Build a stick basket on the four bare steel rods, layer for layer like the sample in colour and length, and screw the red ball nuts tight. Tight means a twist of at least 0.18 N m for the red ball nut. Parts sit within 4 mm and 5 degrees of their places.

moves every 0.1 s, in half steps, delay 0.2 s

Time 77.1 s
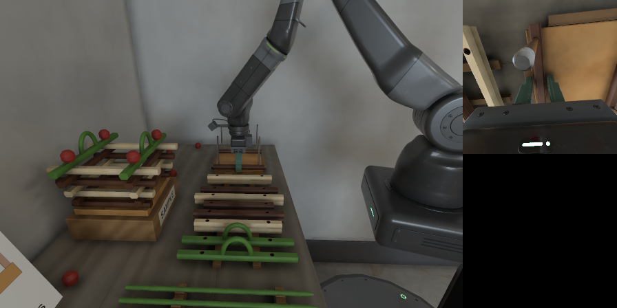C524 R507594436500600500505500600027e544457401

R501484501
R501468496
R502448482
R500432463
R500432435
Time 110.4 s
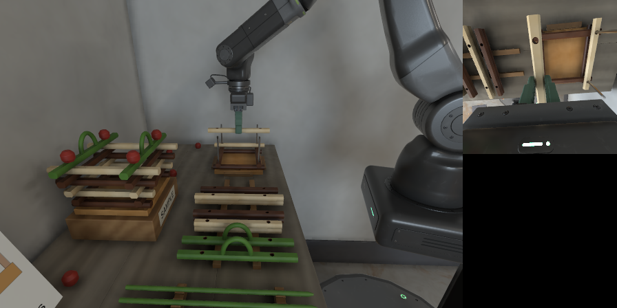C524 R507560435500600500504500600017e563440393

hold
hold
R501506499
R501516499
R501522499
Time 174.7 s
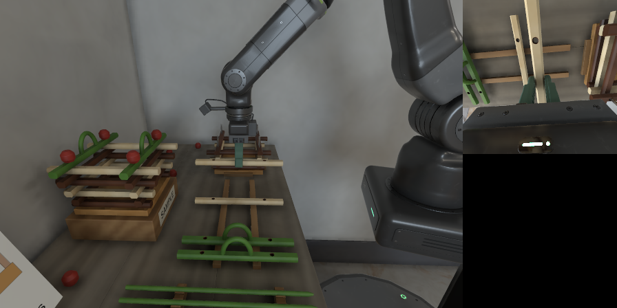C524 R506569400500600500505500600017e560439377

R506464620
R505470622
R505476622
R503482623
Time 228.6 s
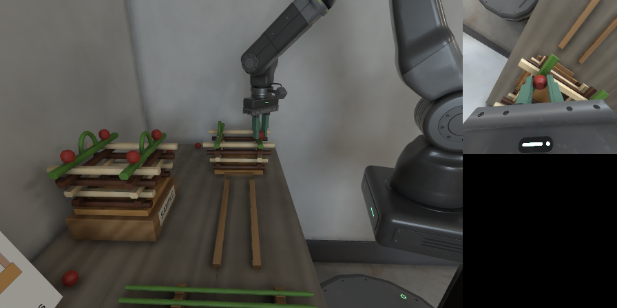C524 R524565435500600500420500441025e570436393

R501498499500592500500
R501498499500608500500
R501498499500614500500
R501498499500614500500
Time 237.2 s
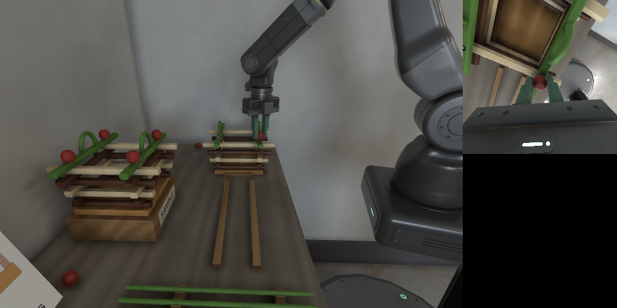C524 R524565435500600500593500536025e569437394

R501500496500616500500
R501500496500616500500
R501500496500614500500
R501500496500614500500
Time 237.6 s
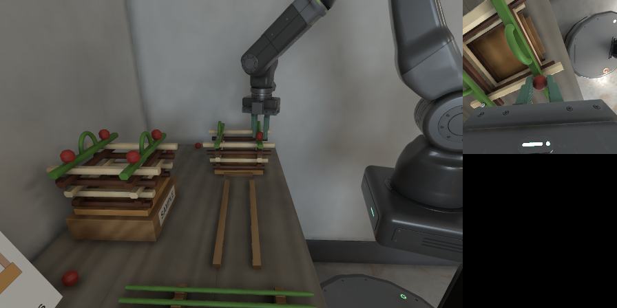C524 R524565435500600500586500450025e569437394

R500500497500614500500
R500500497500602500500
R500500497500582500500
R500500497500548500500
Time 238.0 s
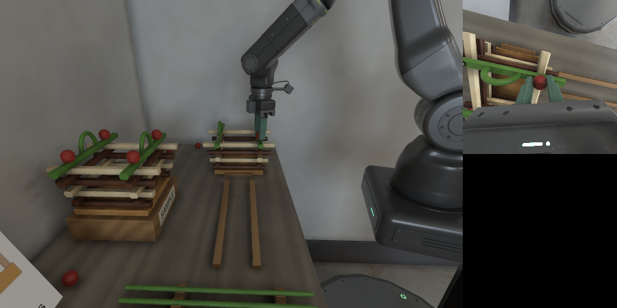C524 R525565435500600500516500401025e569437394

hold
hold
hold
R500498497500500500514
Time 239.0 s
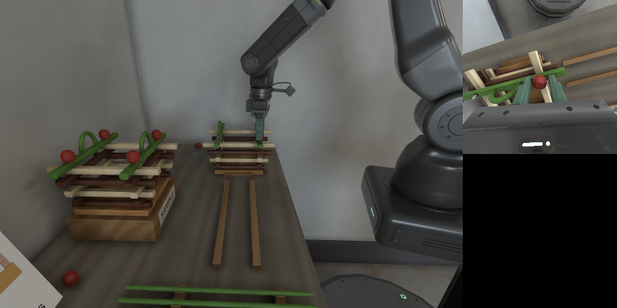C524 R524565435500600500476500403032e569437394

R501500499501438501500
R501498499500408500500
R503498500500392500500
R503498500500386500500
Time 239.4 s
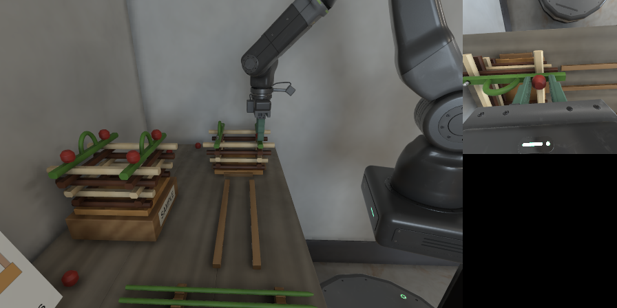C524 R524565435500600500508500400032e569437393

R501498499500386500500
R500500500500384500500
R500500500500384500500
R501498499500384500500
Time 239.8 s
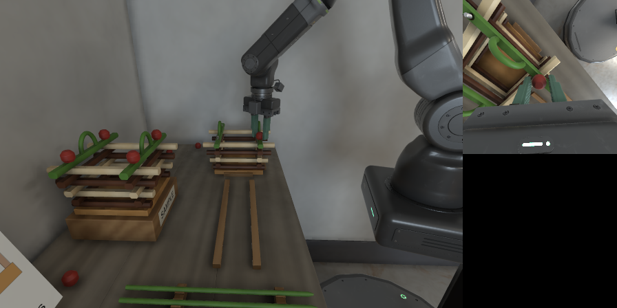C524 R524565435500600500582500442032e569437393

R501498499500384500500
R501498499500384500500
R501500499500384500500
R501500499500384500500
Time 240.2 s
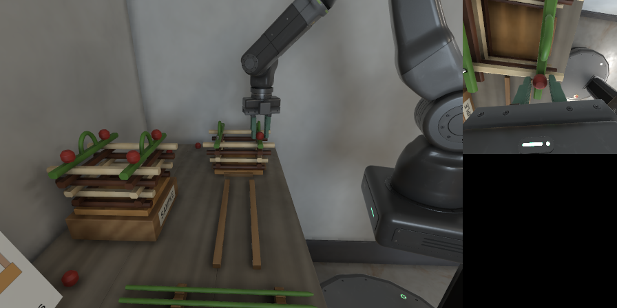C524 R524565435500600500596500528032e569437393

R503498500500384500500
R503498500500384500500
R501498499500384500500
R501498499500384500500
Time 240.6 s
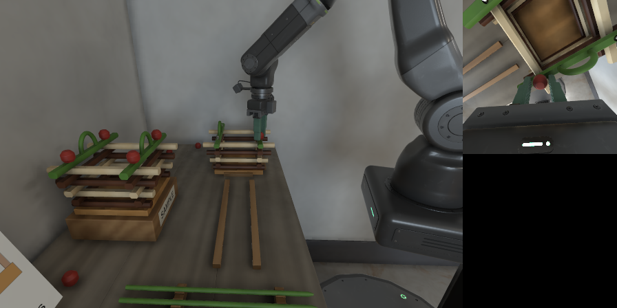C524 R524565435500600500538500592032e569437394

R501498499501386501500
R501500499501386501500
R501500499500384500500
R501498499500384500500
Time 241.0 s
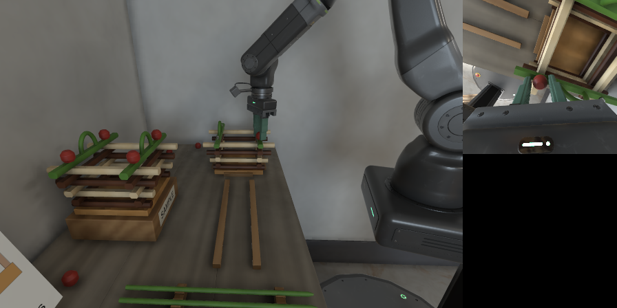C524 R524565435500600500453500588032e569437394

R503498500501384501500
R503498500501384501500
R501498499500384500500
R501498499500392500500
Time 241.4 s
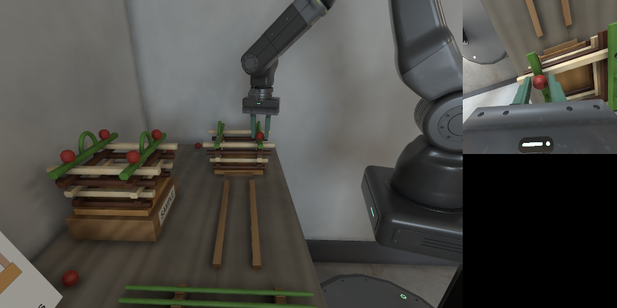C524 R524565435500600500402500518032e569437394

R501500499500406500500
R501500499501434501482
R501498499501470501500
R501498499500494500500
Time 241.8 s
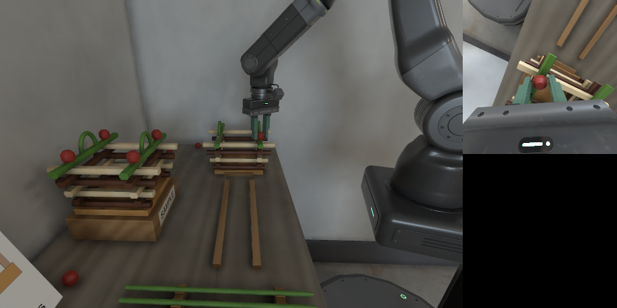C524 R524565435500600500417500445032e569437394

hold
hold
hold
R501500499500522500500
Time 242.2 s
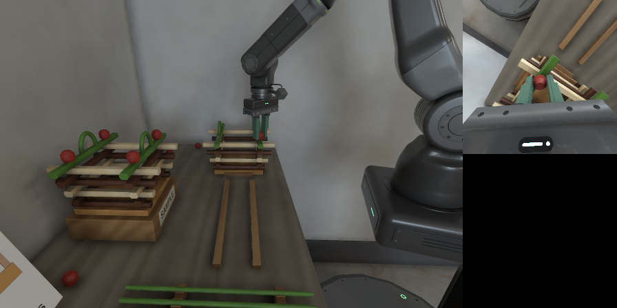C524 R524565435500600500421500439025e569437394

R501500499500560500500
R501500499500590500500
R501498499500606500500
R501498499500614500500
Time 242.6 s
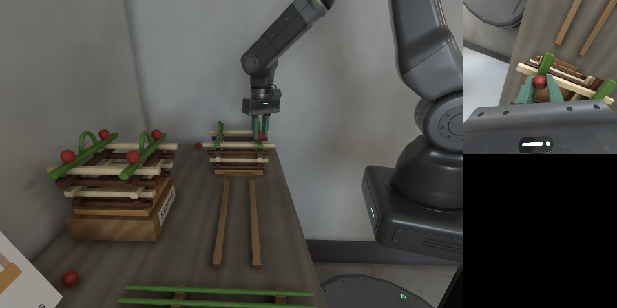C524 R524565435500600500406500466025e569437394

R501498499500614500500
R501498499500614500500
R503498500500614500500
R503498500500616500500
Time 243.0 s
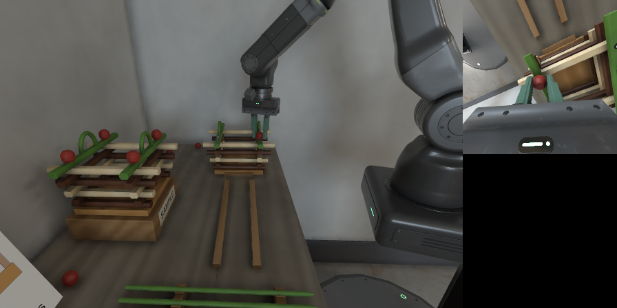C524 R524565435500600500413500550025e569437393

R503498497500616500500
R503498497500614500500
R503498497500614500500
R503498497500616500500
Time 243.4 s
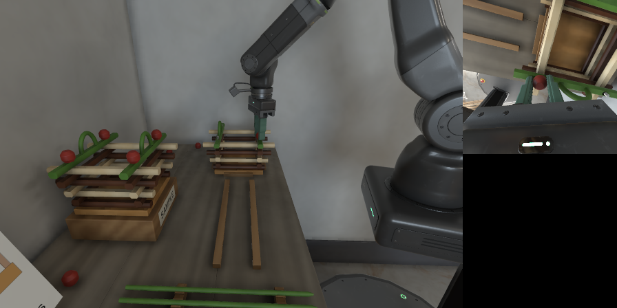C524 R524565435500600500483500599025e569437394

R503498497500616500500
R503498497500616500500
R501498499500616500500
R501498499500616500500
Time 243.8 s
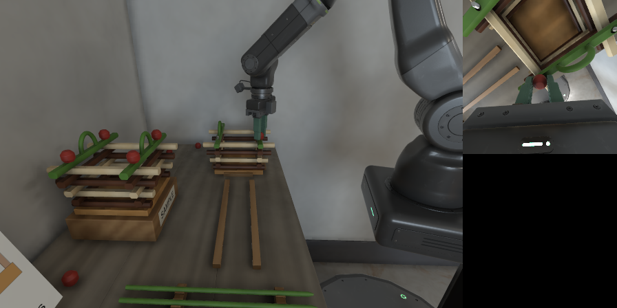C524 R525565435500600500566500575025e569437393

R501498499499616501500
R501498499499614501500
R501498499500606500500
R501500499501598499500
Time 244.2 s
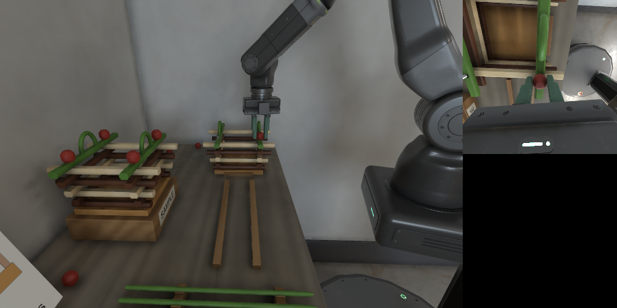C524 R524565435500600500600500498026e569437394

R503500500500592500500
R503500500500586500500
R504498499500578500500
R503498497500568500500
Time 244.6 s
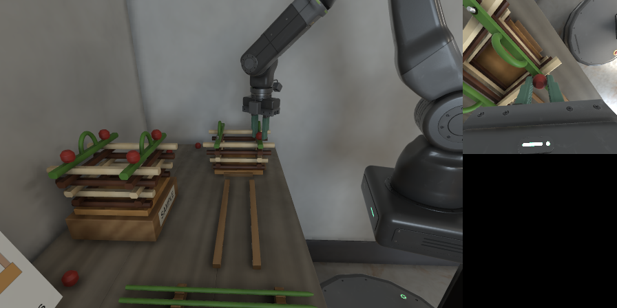C524 R524565435500600500573500432026e569437394

R503498497500554500500
R503498497500538500500
hold
R503498497500506500500
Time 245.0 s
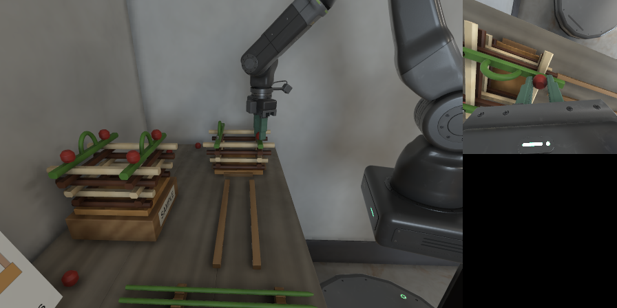C524 R524565435500600500535500406025e569437394

hold
hold
R503498497500518500500
R503498497500534500500
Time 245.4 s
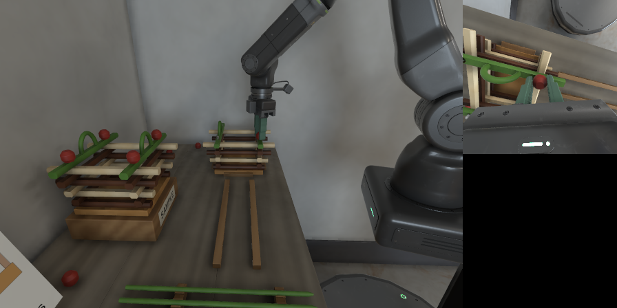C524 R524565435500600500530500405025e569437393

R500500497500538500500
R500500497500534500500
R501500499500520500500
hold
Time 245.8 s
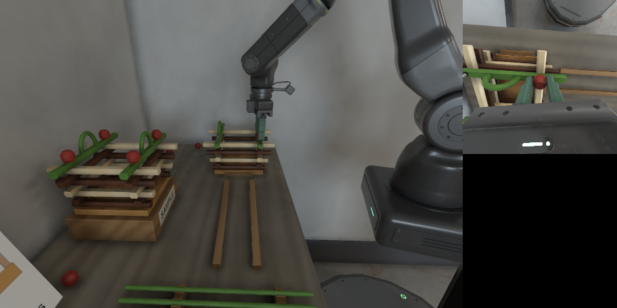C524 R524565435500600500508500400025e569437393

R503498497
hold
R503498497500500500514
R503498497500500500507
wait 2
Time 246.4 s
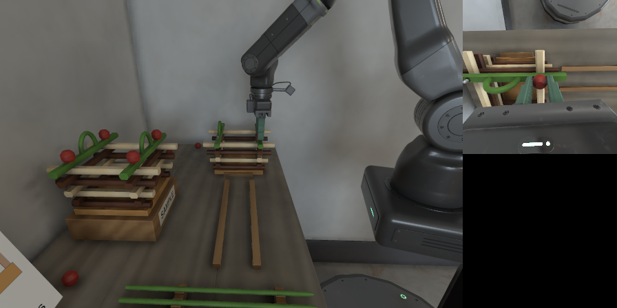C524 R524565435500600500502500400025e569437393

R500496500
R500482500
R500462500
R497432503499490499500
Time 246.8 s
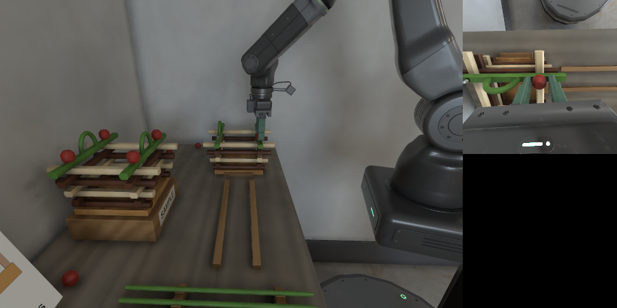C524 R524565435500600500502500400032e569436393

R489412511500476497510
R464420532500466497500
R440442553501458496500
R422476572501452496500
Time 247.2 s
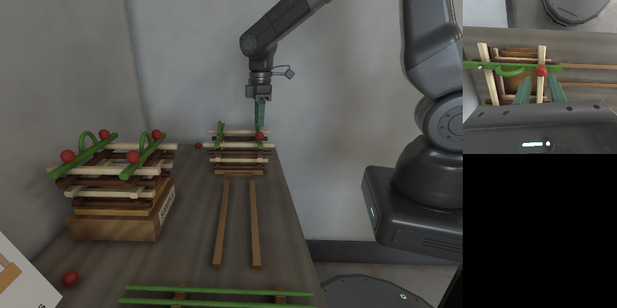C524 R523551436501600500511500401032e576433390

R413502580501446496500
R412522581503442494500
R413534580504440496500
R415544579506438497500
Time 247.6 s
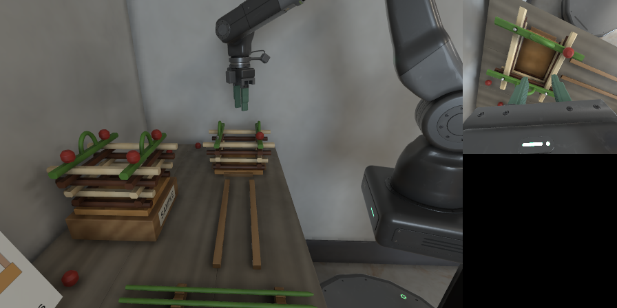C524 R507544451503600502546500411042e566440398

R417550576506440497500
R419556574506440497500
R420560573506442500500
R423566570506446500500
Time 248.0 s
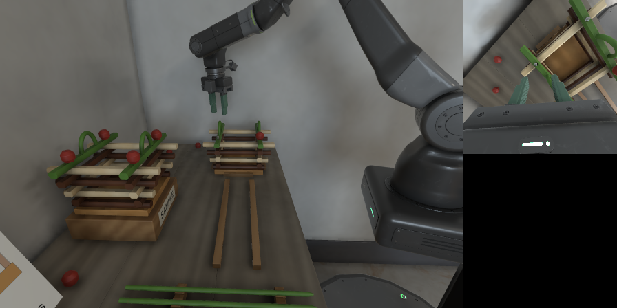C524 R487554469505600507581499442042e548457409

R427572569506450500500
R434580562506458500500
R447580552504466501500
R470564532503482503500
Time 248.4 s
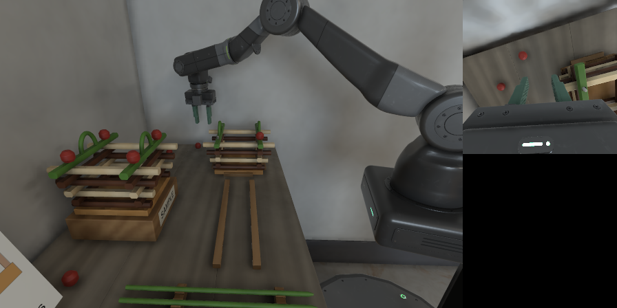C524 R470568485503599511598499480042e534481419

R491544514
R500520503
R500504500501500501500
hold
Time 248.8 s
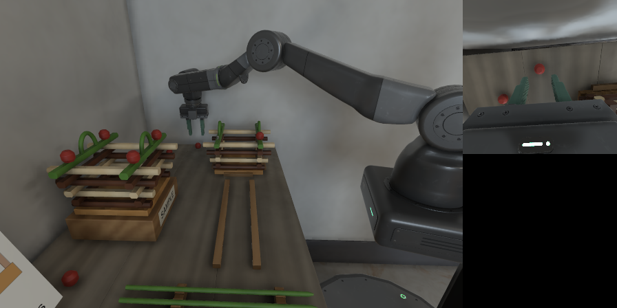C524 R463582493501599513600500495042e528500425

hold
R500514500
R501530504
R501548507
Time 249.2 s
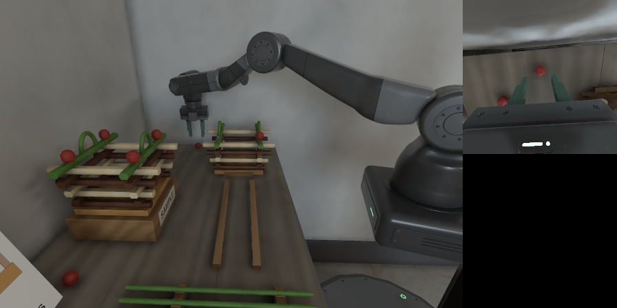C524 R463583493500599514600500495042e528500425

R501554507
R501546504
R503526503
R503510500
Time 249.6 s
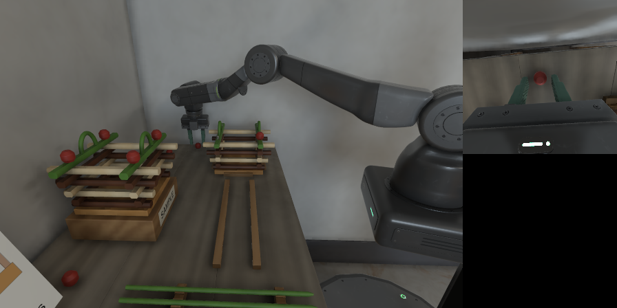C524 R463595495501599514600500495042e527507426

R501502499
hold
R501498499500500500472
hold
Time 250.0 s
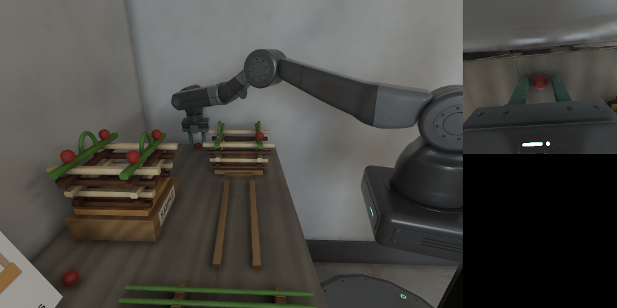C524 R463597495500599514600500495042e527510427

hold
hold
hold
hold
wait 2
